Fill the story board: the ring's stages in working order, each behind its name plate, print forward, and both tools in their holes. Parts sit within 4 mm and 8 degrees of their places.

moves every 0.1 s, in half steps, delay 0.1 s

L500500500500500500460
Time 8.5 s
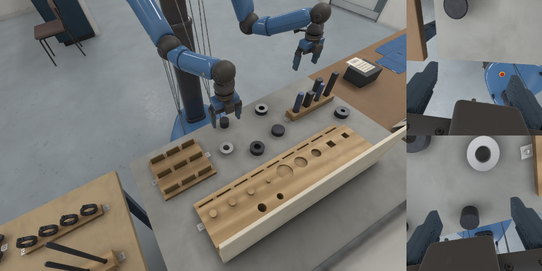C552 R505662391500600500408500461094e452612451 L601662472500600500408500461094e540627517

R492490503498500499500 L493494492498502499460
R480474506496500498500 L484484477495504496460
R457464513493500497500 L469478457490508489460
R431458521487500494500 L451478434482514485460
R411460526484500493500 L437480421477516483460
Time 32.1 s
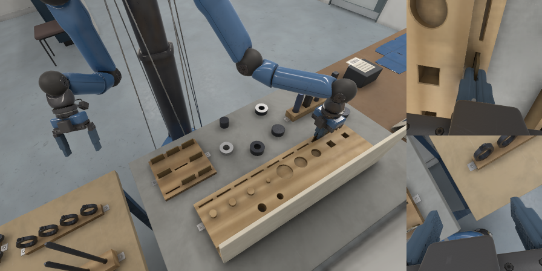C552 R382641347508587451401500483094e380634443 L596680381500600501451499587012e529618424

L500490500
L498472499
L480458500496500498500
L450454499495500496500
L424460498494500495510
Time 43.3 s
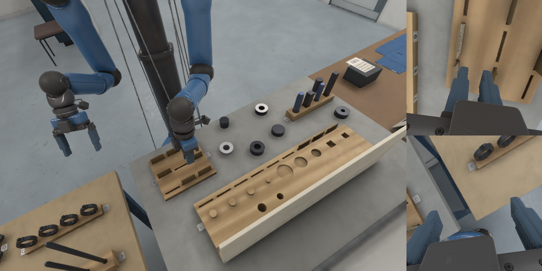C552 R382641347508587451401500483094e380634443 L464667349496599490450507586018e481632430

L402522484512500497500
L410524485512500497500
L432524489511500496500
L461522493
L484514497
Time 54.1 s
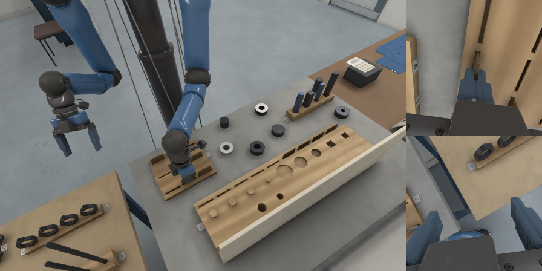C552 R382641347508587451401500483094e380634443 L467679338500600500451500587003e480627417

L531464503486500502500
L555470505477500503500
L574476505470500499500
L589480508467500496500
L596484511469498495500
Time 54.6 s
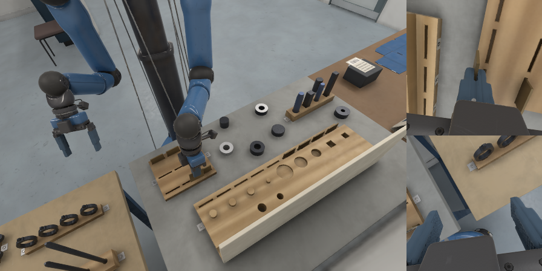C552 R382641347509587451401500483094e380634443 L478671339499599484451514586003e484631427

L600488512476498491500
L600492512483498490500
L601494515492498490500
L602496518499498488500
L604500519509498491500
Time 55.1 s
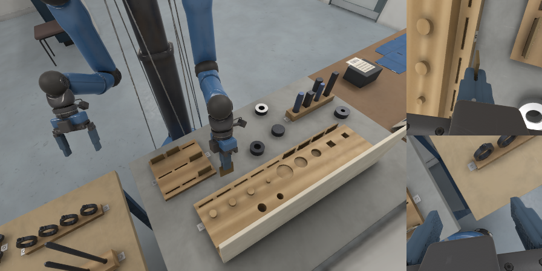C552 R382641347509587451401500483094e380634443 L509667343507593464452534581003e488633440

L603504520516498494500
L599508523524498500500
L594510525529500504500
L588514525532500508500
L578518522533500510500
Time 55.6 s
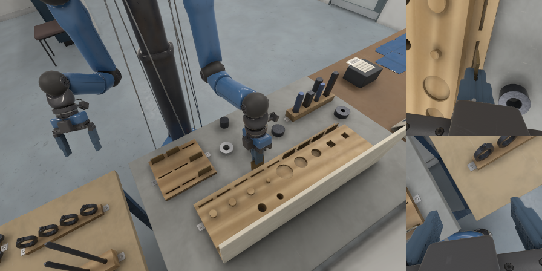C552 R382641347508587451401500483094e380634443 L536670350507598483452518586003e498630427

L560520518526500510500
L537522510516500507500
L519516506507500503500
L505506502502500501500
hold
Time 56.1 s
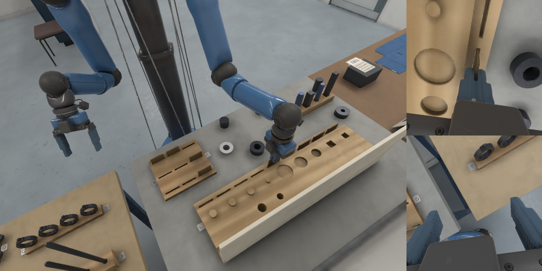C552 R383641347508587451401500483094e380634443 L548675353500600500451500587003e505626420

hold
hold
L500504500500498500500
L499508502
L497510501
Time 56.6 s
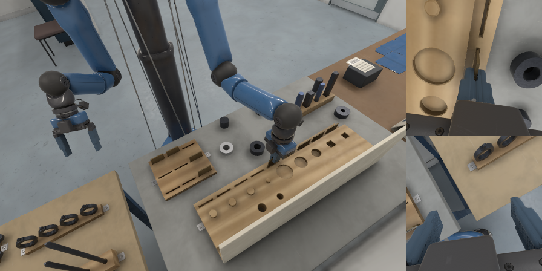C552 R382641347508587451401500483094e380634443 L548675353500600500450500587003e505626420

L497510501
L500512500498500499500
L500516500
L500514500
L500508500
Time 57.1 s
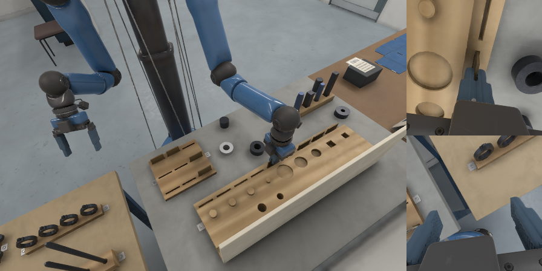C552 R382641347508587451401500483094e380634443 L548679353500600500450500587003e505627421

hold
hold
L500500500500500500510
L500500500500500500506
hold
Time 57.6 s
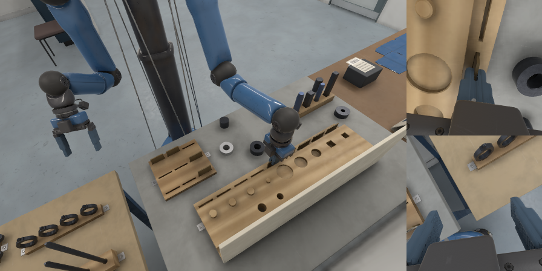C552 R382641347508587451401500483094e380634443 L548680353500600499450501587011e505627421

hold
L500490500
L498472499
L482458501498500499500
L453452501495500498500
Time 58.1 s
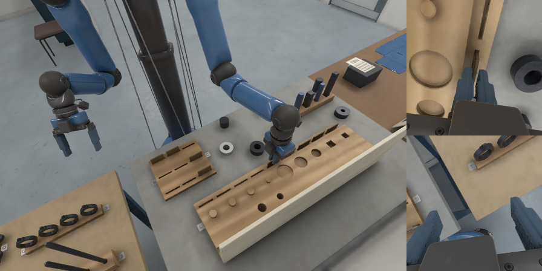C552 R383641347508587451401500483094e380634443 L547676353500600499450501587008e505627421

L426456504491500496510
L407464506489500495500
L398474506488500497500
L396482507489500499500
L396486507491500500500
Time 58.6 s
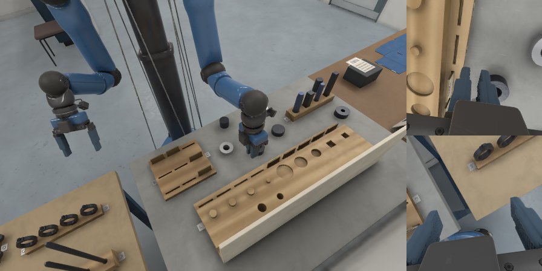C552 R382641347508587451401500483094e380634443 L524666354504599490451511586018e495631430

L394490507492500503500
L394492507494500504500
L394494507496500505500
L391496508497500507500
L390500509499502508500
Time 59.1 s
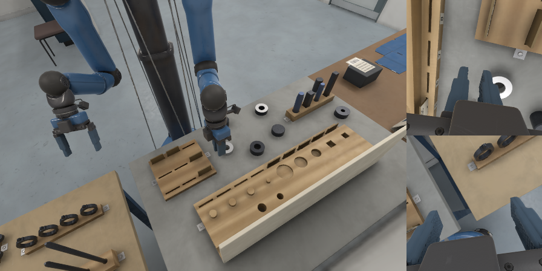C552 R382641347508587451401500483094e380634443 L495663356502599483450516585018e487633440

L390502509501502507500
L392504510504500506500
L392506510506500505500
L392508510509500504500
L392512510512500503500
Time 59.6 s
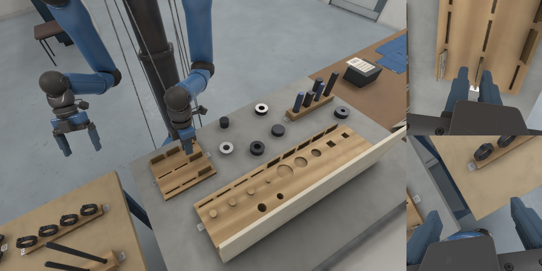C552 R383641347508587451401500483094e380634443 L465664359498599486450511586018e483633441

L394516511513500500500
L397522510514500498500
L403530511514500498500
L423534509510500498500
L454534505505500498500
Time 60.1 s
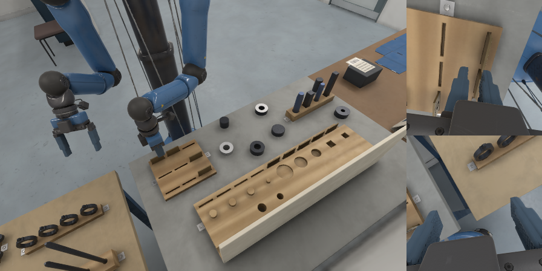C552 R382641347508587451401500483094e380634443 L438670362500600498450501586018e475631432

L479526502
L496512500
L500502500
hold
hold
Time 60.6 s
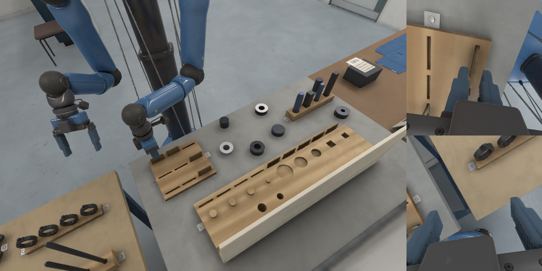C552 R383641347508587451401500483094e380634443 L433674363500600500450500586018e473631430

L498512499502502501500
L498524499502502501491
L500526500
L502524501
L502514501
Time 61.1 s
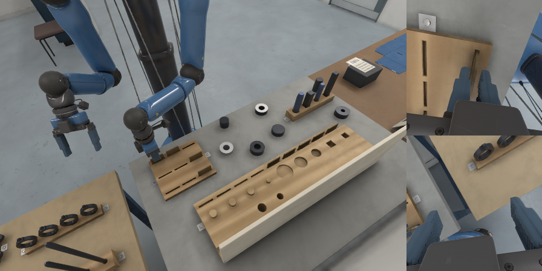C552 R382641347508587451401500483094e380634443 L433680362500600500451500587008e473631431

L500504500
hold
L500500500500500500492
hold
hold
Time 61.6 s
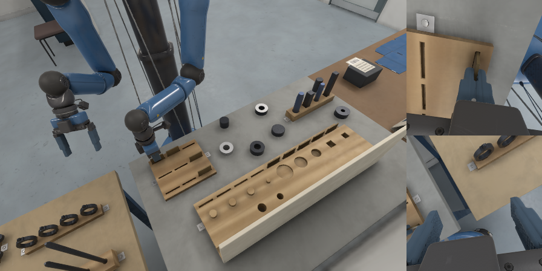C552 R382641347508587451401500483094e380634443 L433680362500600500451500587003e473631431

hold
L500488500
L500470500
L515456496497500501500
L542452490494500504500
L568454485491500505500
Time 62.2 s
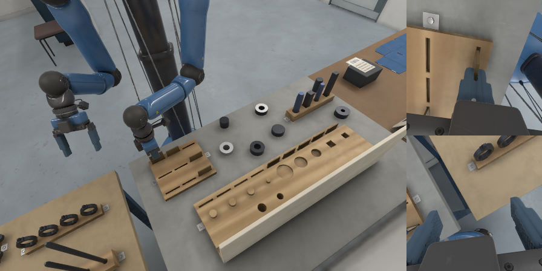C552 R382641347508587451401500483094e380634443 L435675362499600499451500587003e474631430

L588464481487500505500
L598474479486500502500
L600480478487500499500
L602486478490500498500
L602490478491500496500
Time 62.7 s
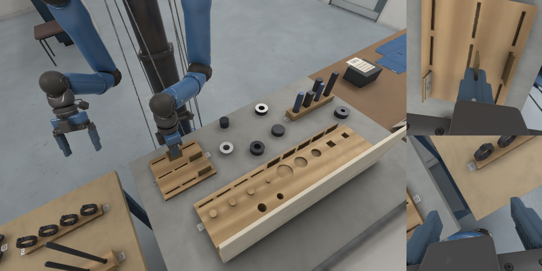C552 R383641347508587451401500483094e380634443 L461665356496599488451509587003e482633437

L602492478494498495500
L604494479496498494500
L604498479499500493500
L606502480501500494500
L606504480504500495500
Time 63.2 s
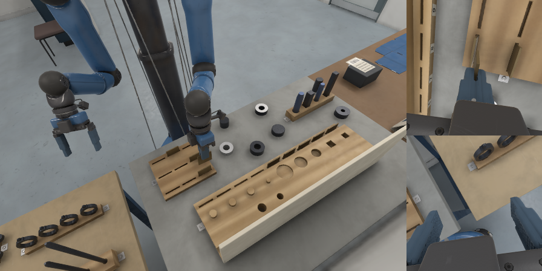C552 R382641347508587451401500483094e380634443 L487663351499599484451514586003e486633436

L603506481509500495500
L602512483511500496500
L602516483512498499500
L598522483513498500500
L593532485514500502500
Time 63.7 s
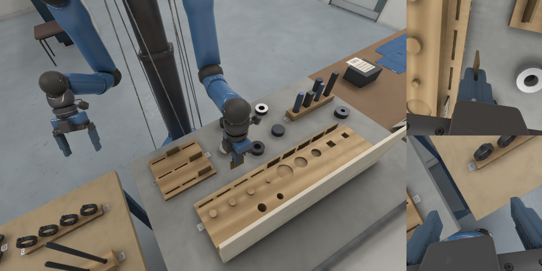C552 R382641347508587451401500483094e380634443 L518667346501600493450507587003e495629422

L571536488512500503500
L540534494506500501500
L517524497
L504510500500500500500
hold
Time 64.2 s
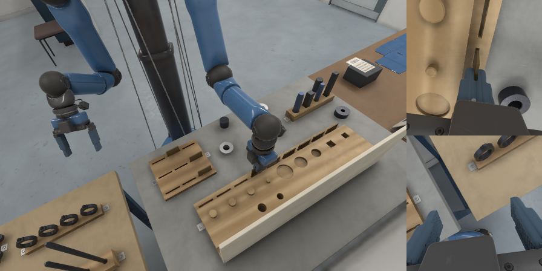C552 R383641347508587451401500483094e380634443 L532675344500600500451500587003e500626417

hold
hold
L499504502
L499510502
L497516501
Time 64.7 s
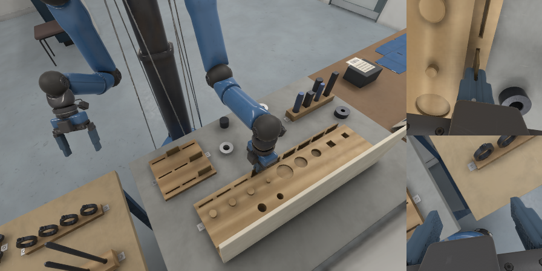C552 R383641347508587451401500483094e380634443 L532675344499600500451499587003e500626417

L497518501
L500516500499500497500
L500518500
L500508500
L500502500
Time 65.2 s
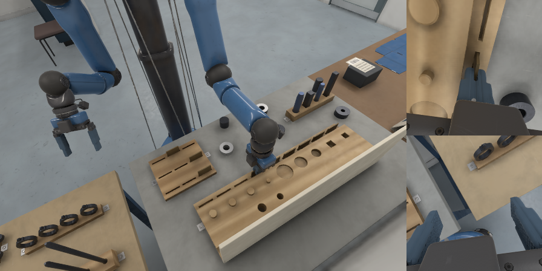C552 R382641347508587451401500483094e380634443 L532680344501600500451500587003e500626417

hold
hold
L500500500500500500510
L500500500500500500506
hold
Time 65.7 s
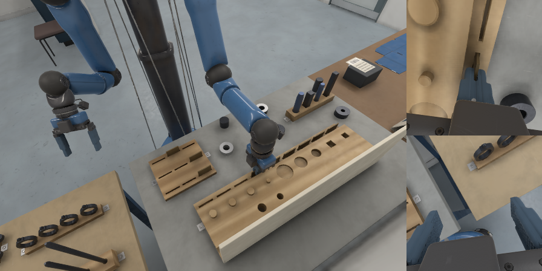C552 R382641347508587451401500483094e380634443 L532680344501600500451500587003e500626418

hold
L500490500
L500472500
L488458503499500502500
L466448511498500504500
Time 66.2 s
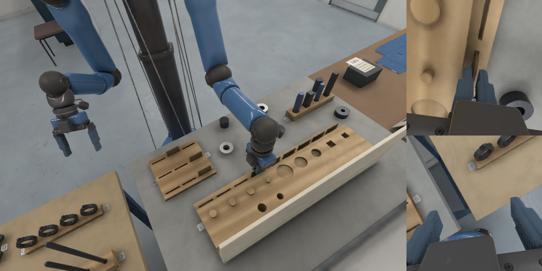C552 R382641347508587451401500483094e380634443 L532677344501600500451501587008e500626417

L440452521498500505510
L420462527498500505500
L409476531499500508500
L406486532499500508500
L404494531497500507500
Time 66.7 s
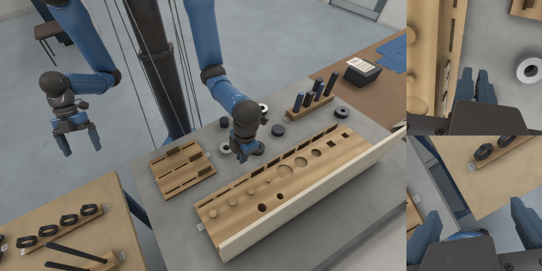C552 R382641347508587451401500483094e380634443 L514666350496600497450500587008e494630425

L404500531496500509500
L406506532496500509500
L404512531496500509500
L407518530497500507500
L414524529497500507500
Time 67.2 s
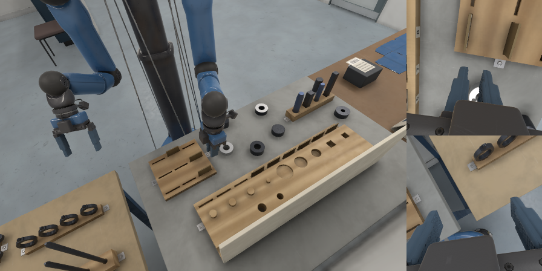C552 R382641347508587451401500483094e380634443 L485667359488599493450500587018e486633440

L433530522497500507500
L461530513
L481522507
hold
hold
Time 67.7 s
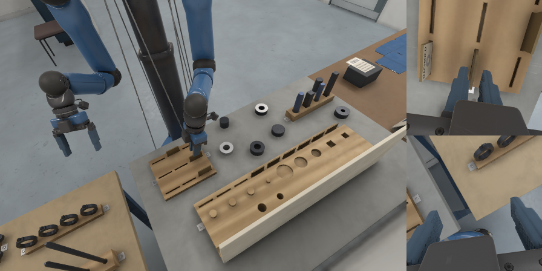C552 R382641347508587451401500483094e380634443 L472674364485599491450500587018e485634446

hold
hold
L501506498
L501514498
L501522498
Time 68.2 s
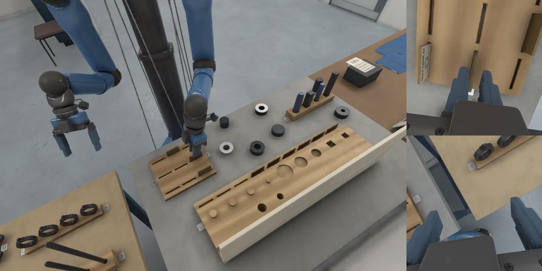C552 R382641347508587451401500483094e380634443 L473675363485598491450500587018e485634446

L500526500500500500491
L500522500
L500516500
hold
hold
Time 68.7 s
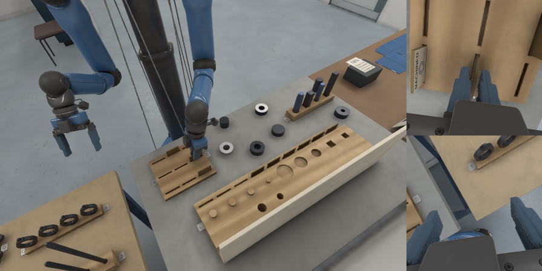C552 R382641347508587451401500483094e380634443 L473680363485598491450500587009e485634447

L500500500500500500492
hold
L502496501
L502480501
L503460499
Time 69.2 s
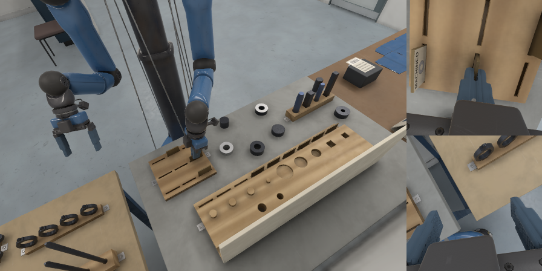C552 R382641347508587451401500483094e380634443 L473679363485598492450500587003e485634447

L516442490
L532434477
L555448461
L574470448
L583490443
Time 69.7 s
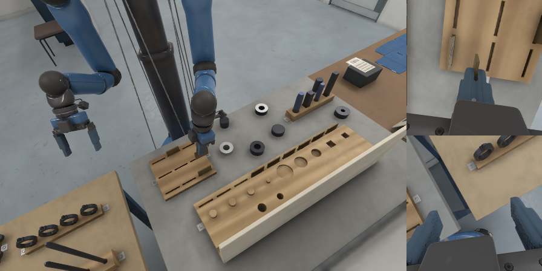C552 R382641347509587451401500483094e380634443 L485665355484598491450500587003e487633436

L586504442
L585514444
L584522446
L579530448
L570534453
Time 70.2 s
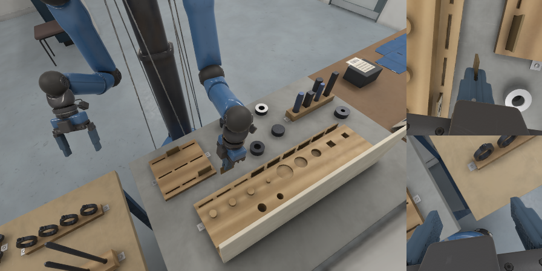C552 R382641347508587451401500483094e380634443 L508669340484598492450499587003e495628420

L551532466
L530526478
L513514491
hold
hold
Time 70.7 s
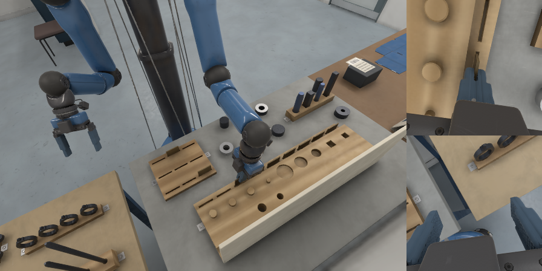C552 R383641347508587451401500483094e380634443 L516675335485598492450500587003e498625415

hold
L497506501
L497510501
L499510502
L499510502
